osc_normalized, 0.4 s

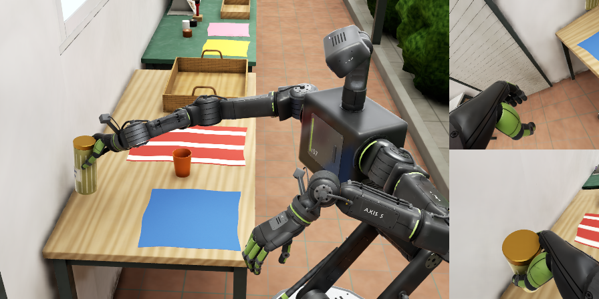R 736 -374 172, 75 -6 -65, -8 -100 1, 60, tips 14 10 124, 21 83 125, 3 87 125, -13 85 121, -27 81 110. L 450 316 228, 0 -1 -100, -98 22 -1, 50, tips 15 -14 124, 21 -79 126, 4 -80 125, -12 -80 122, -27 -82 109. Base. Camera 914 1115 1061, -35 -79 -51, -92 40 1

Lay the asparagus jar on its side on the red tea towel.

[-0.110, 0.260, 0.091, -0.204, 0.279, 0.227, 0.05, 0.000, 0.000, 0.000, 0.000, 0.000, 0.000, 0.000, 0.000, 0.000, 0.000, 0.000, 0.000, 0.000, 0.000, 0.000, 0.000, 0.000, 0.000, 0.000, 0.000, 0.000, -0.05, 0.000, 0.000, 0.000, 0.000, 0.000, 0.000, 0.000, 0.000, 0.000, 0.000, 0.000, 0.000, 0.000, 0.000, 0.000, 0.000, 0.000, 0.000]
